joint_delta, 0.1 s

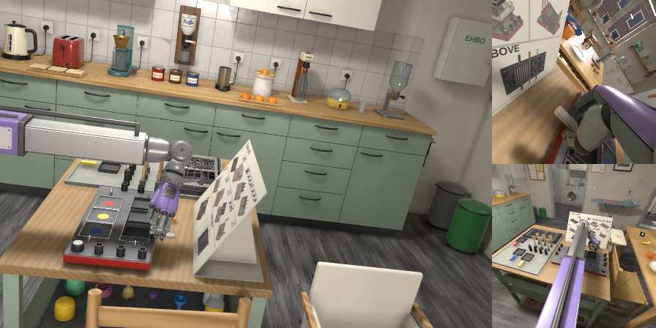R joints 11 89 295 -37 -101 85, 755 -252 913, -21 6 -98, -25 -97 -1, 29, tips 15 26 122, 24 69 122, 7 69 122, -9 31 77, -18 31 68. Torso joints 622. Base. Camera 496 -1395 1580, 36 87 -34, 93 -33 17

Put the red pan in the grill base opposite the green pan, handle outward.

R500504500500497498501t500500500i499500501m500500500r500500500l500501503 B500500500
